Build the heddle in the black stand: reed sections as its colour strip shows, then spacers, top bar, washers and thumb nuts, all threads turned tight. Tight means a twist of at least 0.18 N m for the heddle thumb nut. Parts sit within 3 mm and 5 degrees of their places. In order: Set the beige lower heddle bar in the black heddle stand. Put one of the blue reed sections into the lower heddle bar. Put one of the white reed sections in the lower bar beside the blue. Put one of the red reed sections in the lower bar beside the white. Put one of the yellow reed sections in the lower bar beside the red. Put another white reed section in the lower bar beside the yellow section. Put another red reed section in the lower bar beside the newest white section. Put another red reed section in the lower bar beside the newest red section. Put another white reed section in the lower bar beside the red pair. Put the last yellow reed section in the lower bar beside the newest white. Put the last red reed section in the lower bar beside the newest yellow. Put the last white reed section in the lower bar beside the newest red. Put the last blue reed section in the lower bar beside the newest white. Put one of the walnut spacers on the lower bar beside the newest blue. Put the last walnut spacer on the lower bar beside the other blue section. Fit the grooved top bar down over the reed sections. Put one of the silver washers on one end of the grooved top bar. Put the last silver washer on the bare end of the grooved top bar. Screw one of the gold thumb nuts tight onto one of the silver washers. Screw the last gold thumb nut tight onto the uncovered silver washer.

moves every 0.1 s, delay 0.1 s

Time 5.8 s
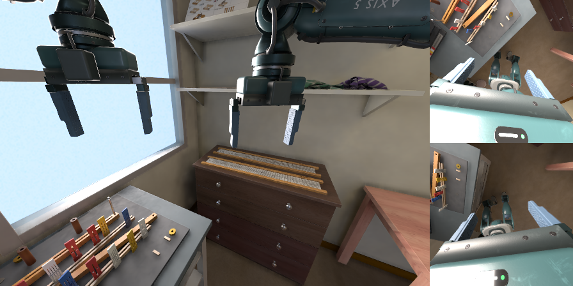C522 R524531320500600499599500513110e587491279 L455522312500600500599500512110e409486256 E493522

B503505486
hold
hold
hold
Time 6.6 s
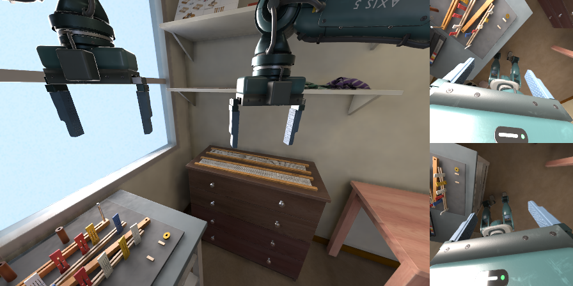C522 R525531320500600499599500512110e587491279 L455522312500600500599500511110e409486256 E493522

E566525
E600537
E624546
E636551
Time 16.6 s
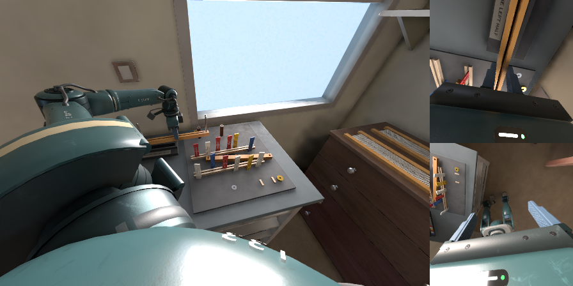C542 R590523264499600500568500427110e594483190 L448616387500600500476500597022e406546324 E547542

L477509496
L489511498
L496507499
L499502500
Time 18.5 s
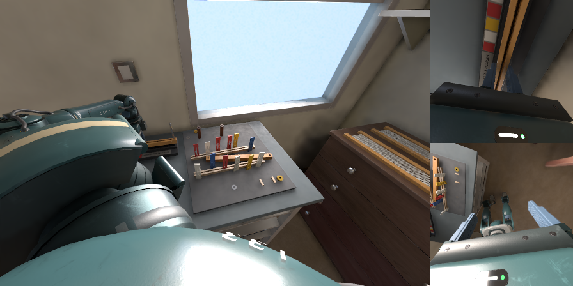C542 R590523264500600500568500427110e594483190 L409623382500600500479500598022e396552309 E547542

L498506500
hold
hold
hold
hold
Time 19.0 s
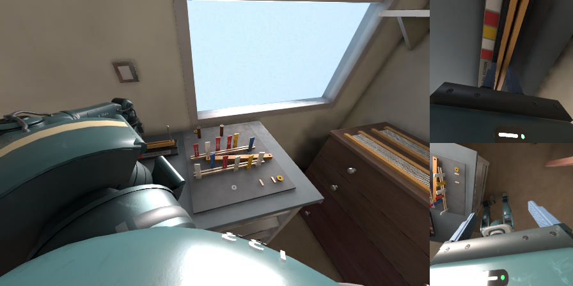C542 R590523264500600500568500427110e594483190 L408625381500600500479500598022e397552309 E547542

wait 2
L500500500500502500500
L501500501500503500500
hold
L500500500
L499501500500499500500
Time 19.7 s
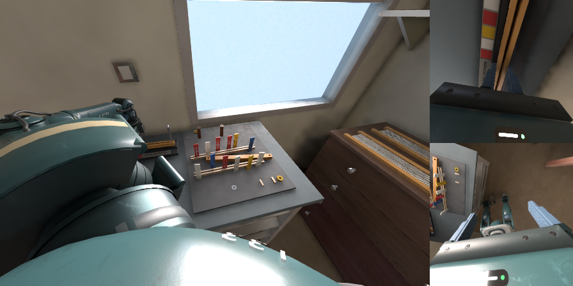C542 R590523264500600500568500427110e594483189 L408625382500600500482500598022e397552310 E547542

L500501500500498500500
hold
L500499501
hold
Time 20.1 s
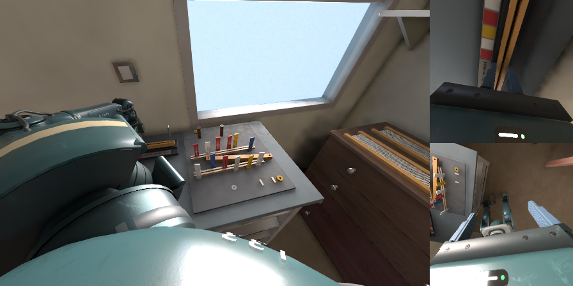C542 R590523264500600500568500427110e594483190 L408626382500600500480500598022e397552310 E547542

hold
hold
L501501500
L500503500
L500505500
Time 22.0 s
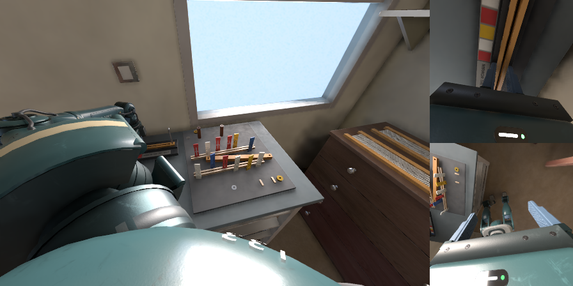C542 R590523264500600500568500427110e594483190 L408629382500600500480500598022e397552311 E547542

hold
hold
hold
hold
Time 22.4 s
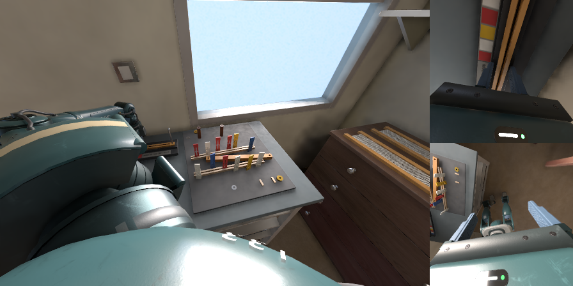C542 R590523264500600500568500427110e594483190 L408629382500600500480500598034e397552311 E547542

hold
L500494500
L502487499500499500500
L511479497
L522474494500498500486
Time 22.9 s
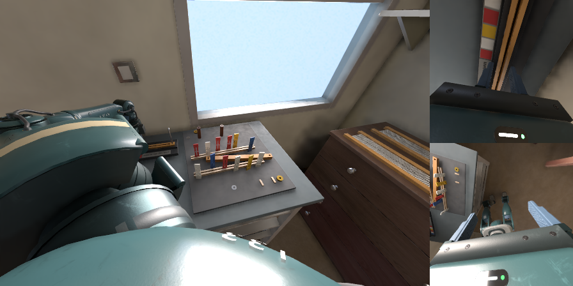C542 R590523264500600500568500427110e594483190 L410624381500600500479500598034e396551309 E547542

L535477490500497500500e497499494
L545483486500495500500e499501498
L550487486500495500500e501500502
L551488485499495500500e503497507
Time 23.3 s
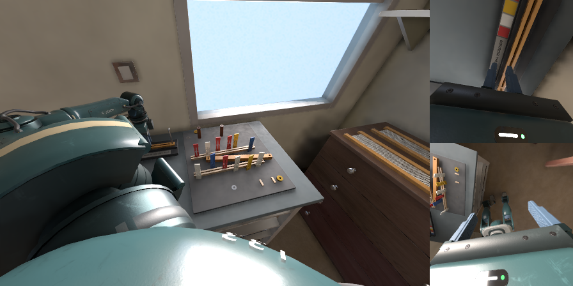C542 R590523264500600500568500427110e594483190 L427616376500600501473499596020e396550308 E547542

L552488485500495500500e506497512
L551489485500495500500e507496514
L551488486500496499500e509497516
L551488485499495499500e512497520
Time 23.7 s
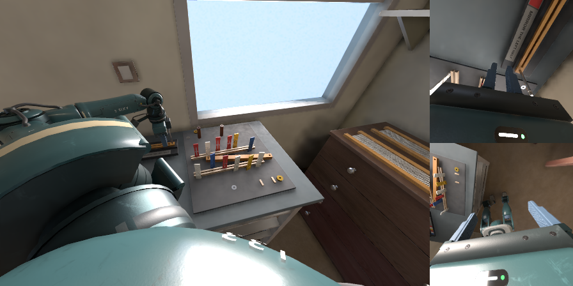C542 R590523264500600500568500427110e594483190 L449611369500600501467499594020e399549314 E547542

L551488485500495500500
L551489485500495500500
L552488485500495499500
L551488485500495499500
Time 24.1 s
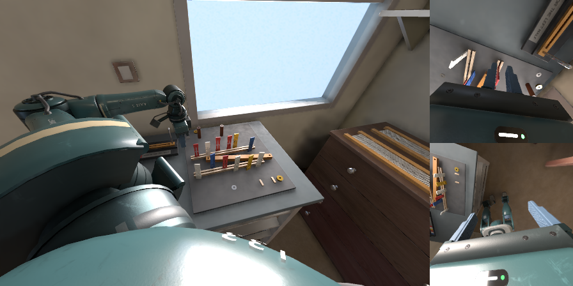C542 R590523264500600500568500427110e594483190 L471606363500600501460499592020e406545325 E547542

L551488485500495500500
L551489485500495500500
L546493486499496499500
L537499489499496499500
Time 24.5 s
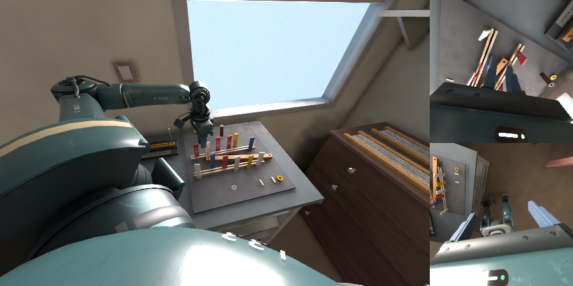C542 R590523264500600500568500427110e594483190 L492601356500600500454500589020e420540337 E547542

L523505494
L511509497
L503507499
L501503500
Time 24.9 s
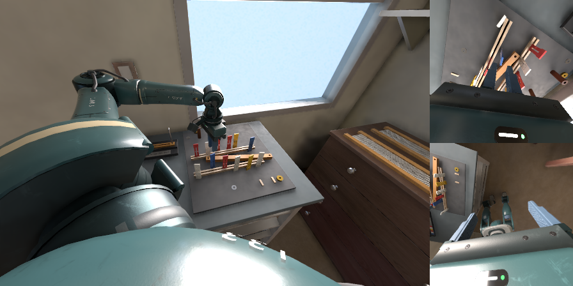C542 R590523264500600500568500427110e594483190 L499604354500600500452500588020e425539341 E547542

hold
hold
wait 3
L499506500
L499512499
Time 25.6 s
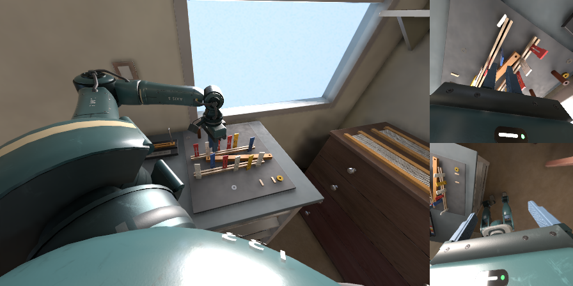C542 R590523264500600500568500427110e594483190 L499604354500600500452500588020e425540341 E547542

L498519499
L498523500e503501501
L499521500501500500500e504500501
L500516500e504500501
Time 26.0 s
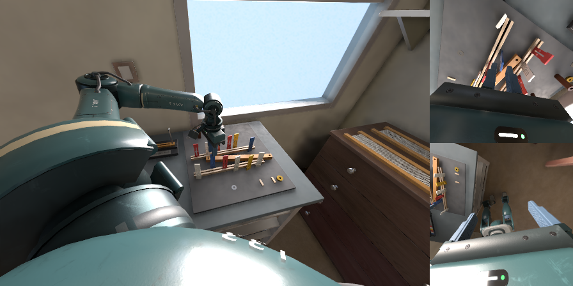C542 R590524264500600500568500427110e594483189 L498613354500600500452500588020e426540341 E547542

hold
L500502500
hold
L500500500500500500480
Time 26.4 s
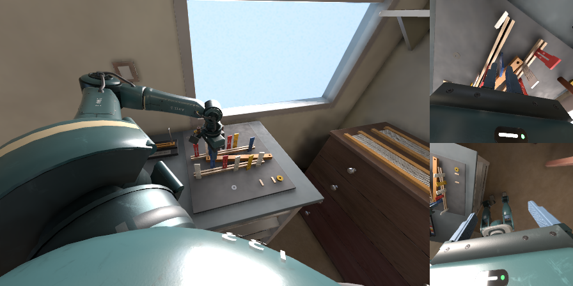C542 R590524264500600500568500427110e594483190 L498616354500600500452500588020e427540342 E547542

hold
hold
hold
hold
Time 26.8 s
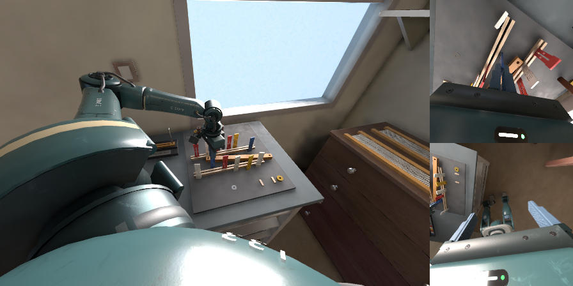C542 R590524264500600500568500427110e594483190 L498616354500600500452500588004e427540342 E547542

hold
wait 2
L500494500
L499486500
L494476501
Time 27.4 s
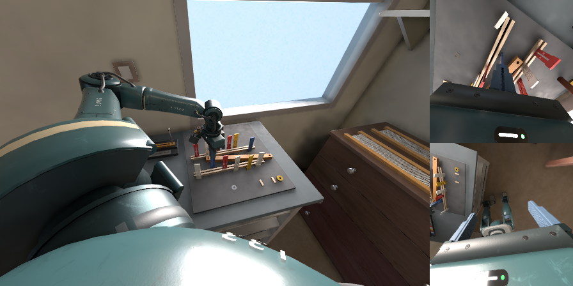C542 R590524264500600500568500427110e594483190 L498614354500600500452500588003e426540341 E547542

L485471503
L471474505499502500500
L458481507499503500500
L451486508500504501500
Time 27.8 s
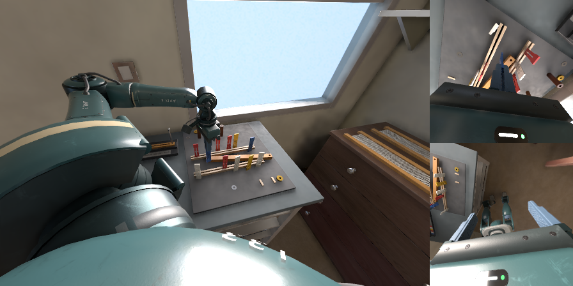C542 R590524264499600500568500427110e594483190 L489603356501600500454500589003e415542333 E547542

L448488509500504501500
L448489509500504500500e472518466
L448489509500503500500
L448490508500503501500
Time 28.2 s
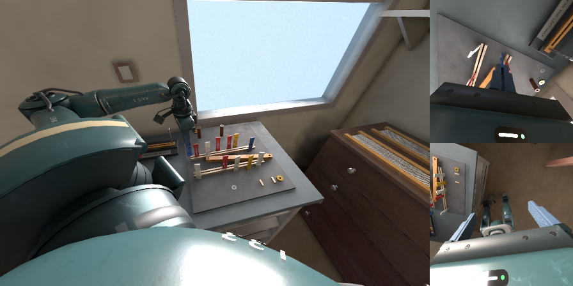C542 R590524264499600500568500427110e594483190 L467598360501600500459500591003e402549318 E547542

L448490508500504501500
L448489509499504501500
L448489509499504501500e488498477
L447489509500504500500e488489477
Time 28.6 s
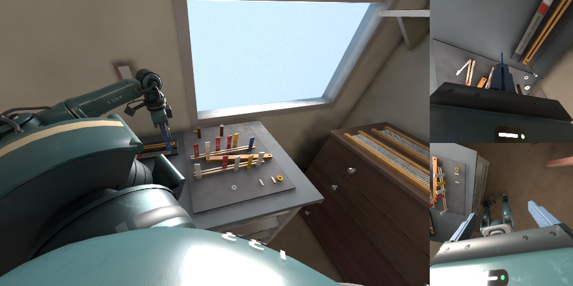C542 R590523264499600500568500427110e594483190 L445593364500600500464500593003e395551307 E547542

L447489509500503500500e489483479
L448489509500503501500e492486483
L449489510501504501500e494486486
L448489510501504500500e495484489
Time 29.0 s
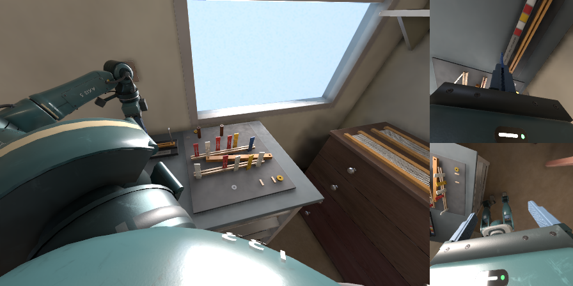C542 R590523264500600500568500427110e594483190 L422588367500600500468500595003e391545299 E547542

L447488509500504500500e498489495
L449488509500504501500e500496501
L448489509500504501500
L448490509500504501500
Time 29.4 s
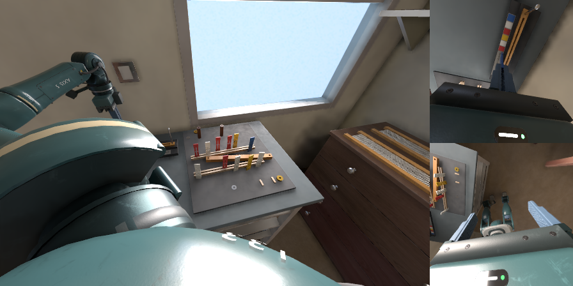C542 R590523264500600500568500427110e594483190 L400583372500600500474500597003e391541298 E547542

L452492508500505500500
L461502507
L471515506
L484531503e500509502
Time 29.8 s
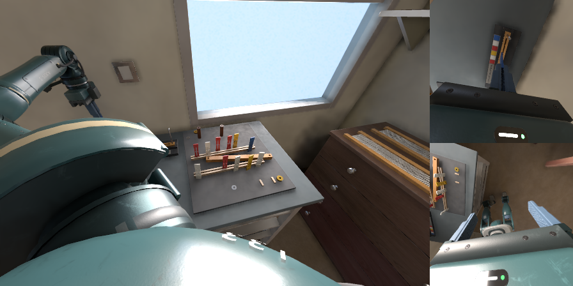C542 R590524264500600500568500427110e594483190 L381582375501600500479500598003e392540302 E547542

Re499500500 L493543501e500514499
L498544500e500514497
Re501499500 L500539500
L501528500e500506501
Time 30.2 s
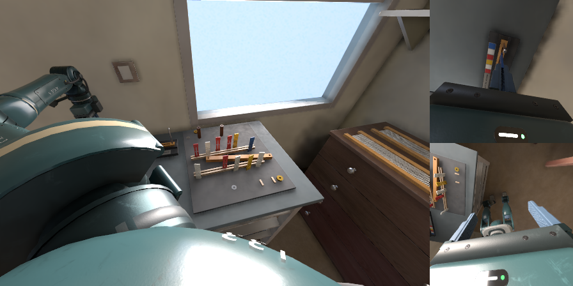C542 R590524264500600500568500427110e594483189 L378600375500600500479500598003e393546302 E547542

L500518500e500501502
L500507500
L500503500
hold
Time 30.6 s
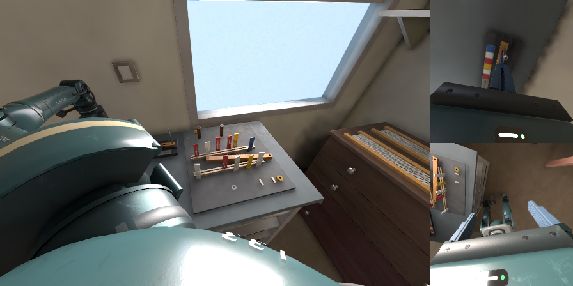C542 R590523264500600500568500427110e594483190 L378606375500600500479500598003e393546302 E547542

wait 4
L500501500
L499503500500501501500
L498504501
L498505501
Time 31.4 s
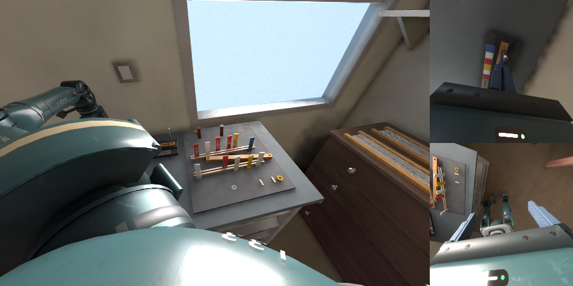C542 R590523264500600500568500427110e594483190 L377607376500600500480500598003e393546302 E547542

L499505500
L500505500
L500506500
L499506500
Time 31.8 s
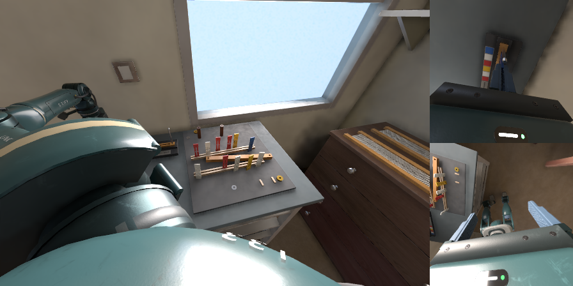C542 R590523264500600500568500427110e594483190 L377609376500600500480500598003e393546302 E547542

L499505500
L499505500
L500504500
hold
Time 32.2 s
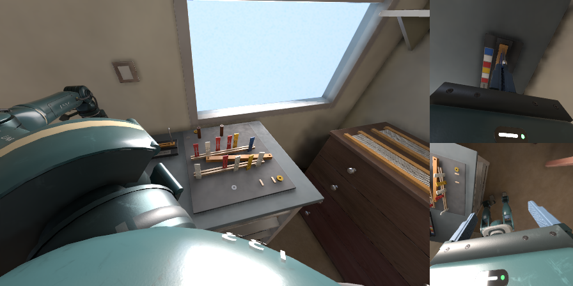C542 R590523264500600500568500427110e594483190 L377611376500600500480500598003e393547303 E547542

hold
hold
L500501500500500500513
hold
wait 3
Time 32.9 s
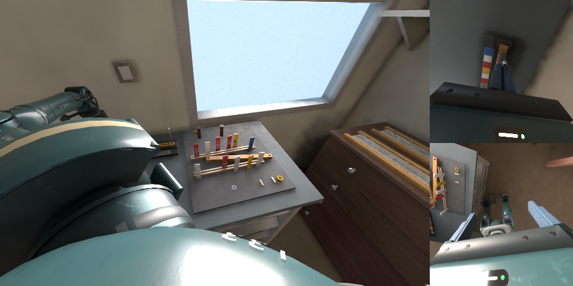C542 R590523264500600500568500427110e594483190 L377611376499600500480500598003e393547303 E547542

hold
hold
hold
hold
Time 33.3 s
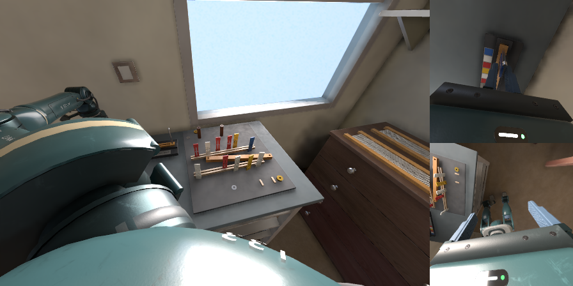C542 R590523264500600500568500427110e594483190 L377612376499600500480500598016e393547303 E547542

hold
hold
L500493500
L500486500
L504477499e498497498
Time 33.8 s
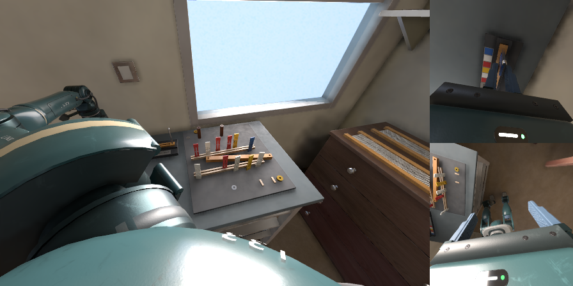C542 R590523264500600500568500427110e594483190 L377609376500600500480500598016e393546302 E547542

L512471500500500500504e498495496
L526476500e498497495
L539486500
L548495500500499499500
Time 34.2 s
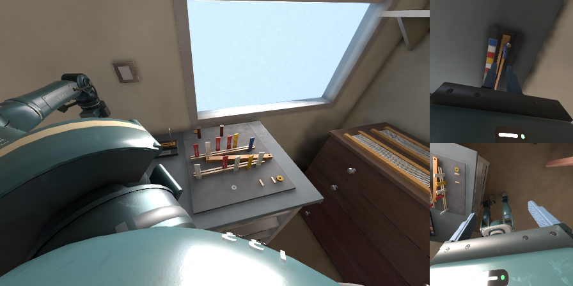C542 R590524264500600500568500427110e594483190 L387600376499600501480499598020e392545300 E547542

L552499499
L555501499
L555501499e503502508
L555501499500499500500e505502513
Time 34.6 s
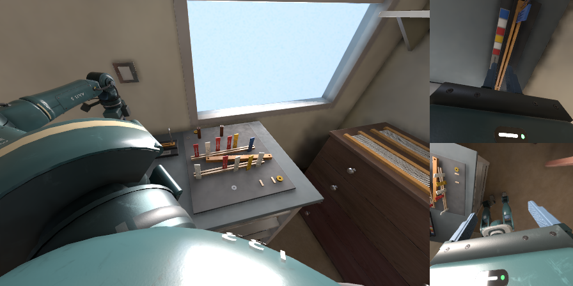C542 R590524264500600500568500427110e594483190 L410599375500600500479500598020e392544302 E547542

L555500499e506500515
L555500500e508499518
L554500500e510500521
L554500499500499500500e512499523
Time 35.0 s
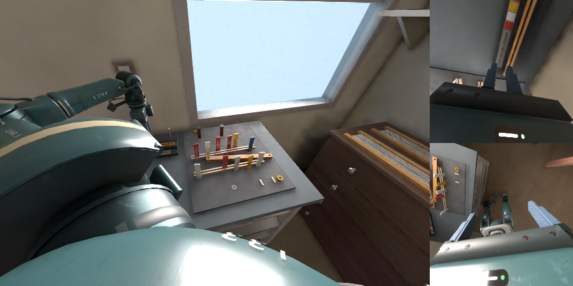C542 R590523264500600500568500427110e594483190 L433599375499600500478499598020e396544309 E547542

L555500499500498500500e514498525
L555500500e518496529
L554501499e521497529
L555500499e524498530
